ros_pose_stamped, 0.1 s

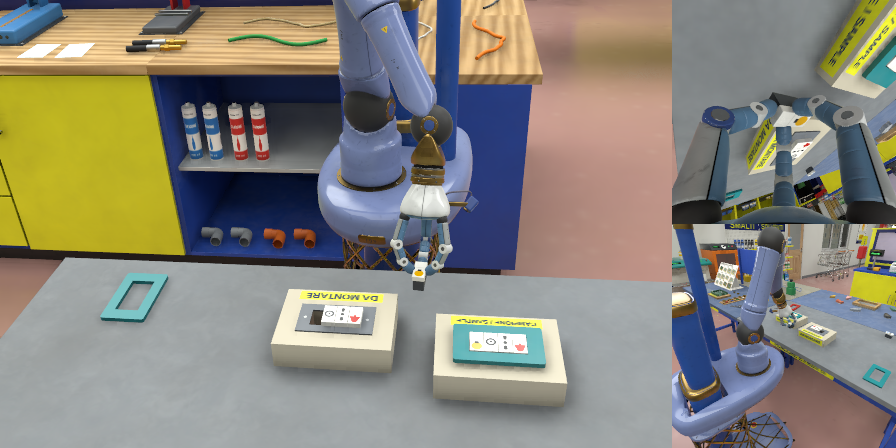R 428 177 88, 43 0 -90, 90 3 43, 20, tips 0 -17 145, 17 9 145, -16 9 145. Base. Camera 1475 352 847, -81 -25 -53, -27 96 -6
pose: {position: {x: 0.4284, y: 0.1773, z: 0.0876}, orientation: {x: 0.680, y: 0.699, z: 0.155, w: 0.156}}
gripper: {position: 0.0202}
thumb: {thumb_x: 0.0000, thumb_y: -0.0166, thumb_z: 0.1451}
index: {index_x: 0.0165, index_y: 0.0091, index_z: 0.1451}
middle: {middle_x: -0.0164, middle_y: 0.0091, middle_z: 0.1453}
base: {forward: 0.0000, left: 0.0000, turn_left: 0.000}

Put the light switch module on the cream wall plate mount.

pose: {position: {x: 0.4541, y: 0.1449, z: 0.1105}, orientation: {x: 0.672, y: 0.705, z: 0.163, w: 0.156}}
gripper: {position: 0.0053}
thumb: {thumb_x: 0.0000, thumb_y: -0.0065, thumb_z: 0.1404}
index: {index_x: 0.0026, index_y: 0.0016, index_z: 0.1381}
middle: {middle_x: -0.0024, middle_y: 0.0017, middle_z: 0.1374}
